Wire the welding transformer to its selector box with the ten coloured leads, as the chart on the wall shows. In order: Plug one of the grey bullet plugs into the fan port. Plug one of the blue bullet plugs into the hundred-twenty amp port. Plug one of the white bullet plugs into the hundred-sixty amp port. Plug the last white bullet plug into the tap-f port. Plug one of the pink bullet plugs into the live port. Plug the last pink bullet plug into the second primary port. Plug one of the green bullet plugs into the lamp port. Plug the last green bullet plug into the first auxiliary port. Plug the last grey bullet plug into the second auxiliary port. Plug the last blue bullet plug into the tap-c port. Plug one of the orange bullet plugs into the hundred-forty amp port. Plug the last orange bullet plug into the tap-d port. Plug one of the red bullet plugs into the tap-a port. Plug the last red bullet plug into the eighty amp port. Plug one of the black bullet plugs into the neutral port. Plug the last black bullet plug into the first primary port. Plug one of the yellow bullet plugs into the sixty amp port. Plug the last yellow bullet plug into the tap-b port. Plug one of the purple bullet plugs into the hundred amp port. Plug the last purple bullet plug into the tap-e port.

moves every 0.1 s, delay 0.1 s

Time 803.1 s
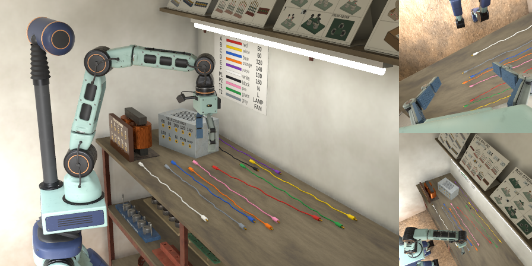C518 R507656707500600500471500596138e419584713

hold
R500497500
R500491500e500491500
R500483500e500482500
R500477500e500478500
R500474500e500479500
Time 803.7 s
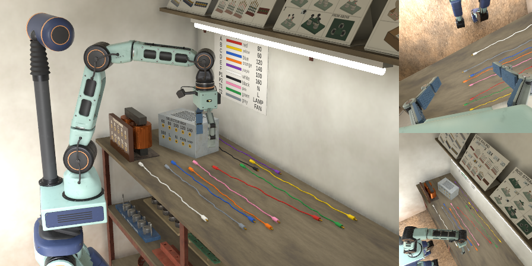C518 R507649707500600500471500596138e419578713

R500477500e500480500
R500480500e500480500
R500481500e500479500
R500480500e500479500
R500481500e500479500
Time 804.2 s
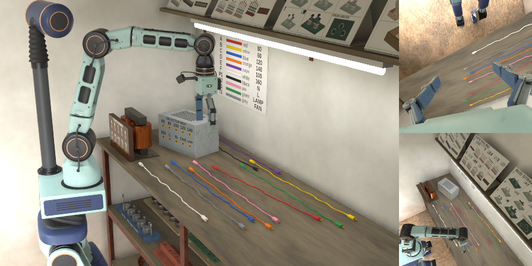C518 R507638707500600500471500596138e419569713

R500487500e500481500
hold
hold
hold
hold
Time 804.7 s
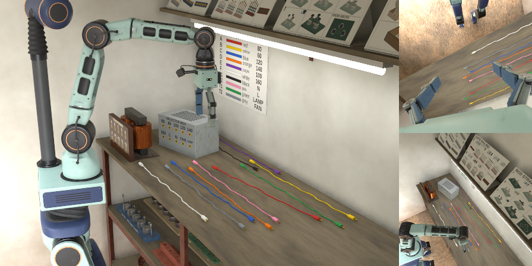C518 R507634707500600500471500596138e419562713

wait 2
B500502501
B500505502
B501509502
B501513503
B501516504
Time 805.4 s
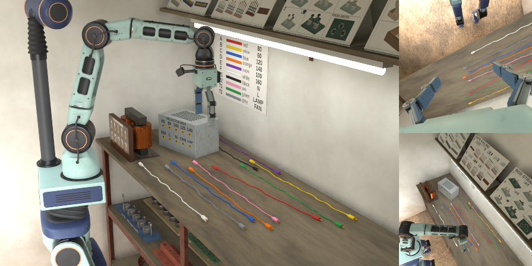C518 R506634710500600500470500596138e418562717

B501518506
B502521506
B502524507
B502527508
B502529509
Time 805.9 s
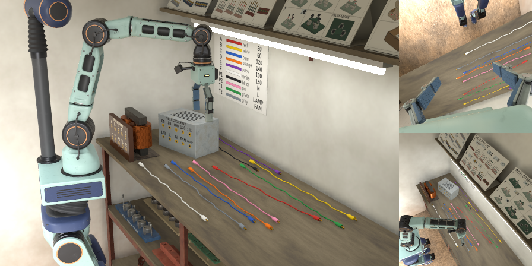C518 R504634724500600500468500595138e415562730

B502531509
B502533509
B502535510
B503537510
B503537510
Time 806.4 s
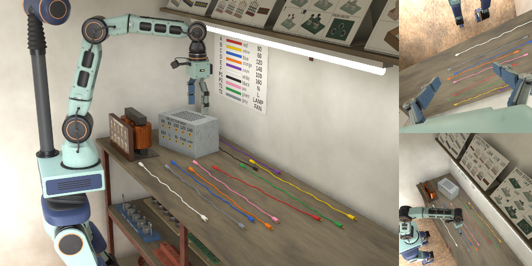C518 R499634746500600500465500594138e410562749

B503538511
B502539512
B502539511
B503539511
B503539511
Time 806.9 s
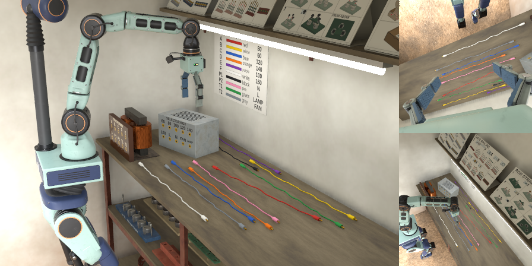C518 R492634771500600500461500592138e404562770

B503538511
B502537511
B502535510
B502534510
B502533510
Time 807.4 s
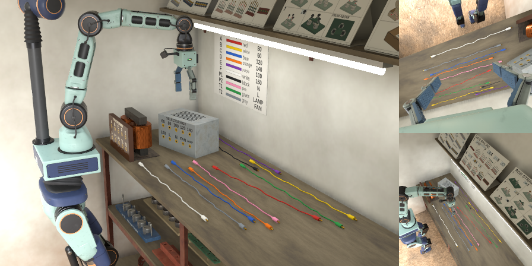C518 R486634793500600500458500591138e398562786

B502531509
B502528508
B502526507
B502523506
B502520506
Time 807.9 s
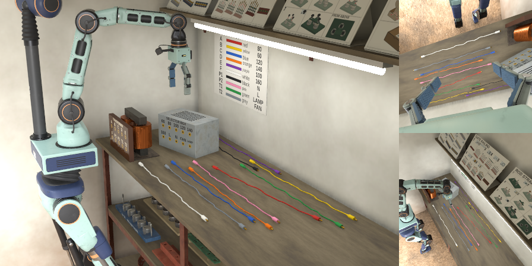C518 R479634814500600500454500589138e391562805

B501518505
B501515504
B501511503
B501507503
B500504502
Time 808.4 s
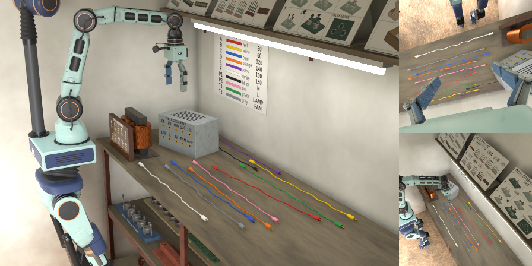C518 R476634823500600500453500588138e388562812

hold
hold
hold
hold
hold
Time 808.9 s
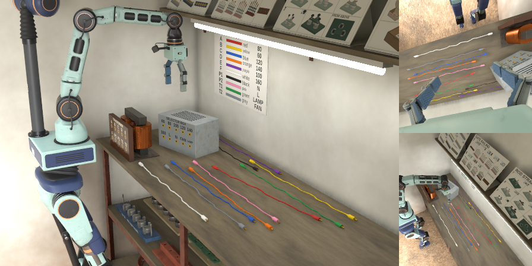C518 R475634824500600500453500588138e388562813

R500500500500497500460
R499503501500492500460
R497515506500486500460
R494529511500480500460
R490545518500474500460
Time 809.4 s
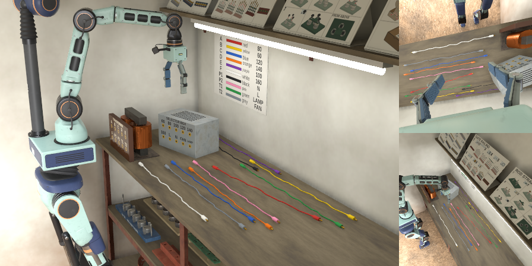C518 R475636825500600500443500582115e387562813

R488554522501470499460
R487558523501469499460
R487558523501468499460
R488558523501469500467
R487559523501469500500
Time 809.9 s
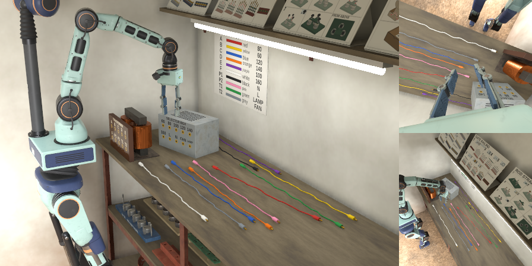C518 R467668837501600502406500534035e391563815

R488558523501469500500
R487557523501469500500
R487557522501470500500
R488556521501472499500
R490549518501476499500
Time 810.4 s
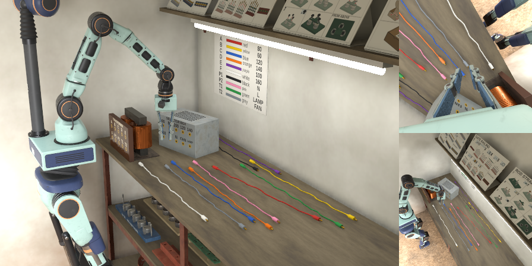C518 R460700849499600502403499477024e406570822

R492539514501481500500
R495527509501488500500
R498516504501495500500
R499508502500498500500
R500503500
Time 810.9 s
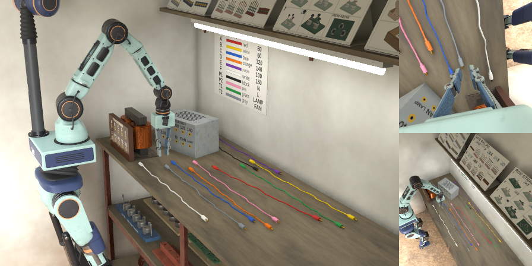C518 R457716855498600503411500454024e414575825

R500501500
hold
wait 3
R502503499
R505508498
R509515496
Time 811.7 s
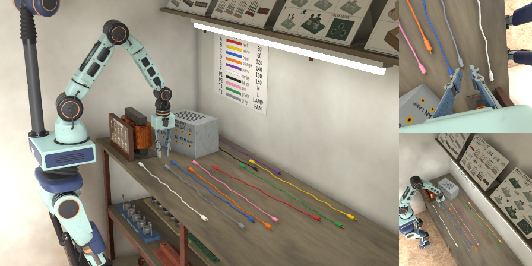C518 R457717855498600503412500453024e415576826

R511521495
R509524496500499499500
R505522498
R502517500
R500511500
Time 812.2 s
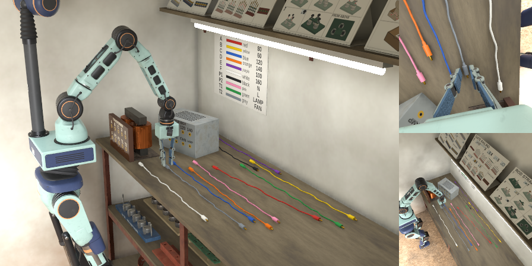C518 R462729853498600503412500452024e424584828

R500505500
hold
R500501500500501500490
R500501500500501500490
R500501500500500500477
